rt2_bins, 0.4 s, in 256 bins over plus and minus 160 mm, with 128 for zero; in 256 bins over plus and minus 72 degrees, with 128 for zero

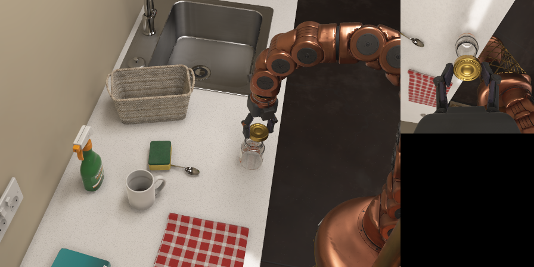R 441 185 162, 0 0 -100, -28 -96 0, 60. Camera -269 870 1263, 54 -37 -76, -55 -84 2

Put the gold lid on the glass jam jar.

0 139 126 107 127 128 128 120
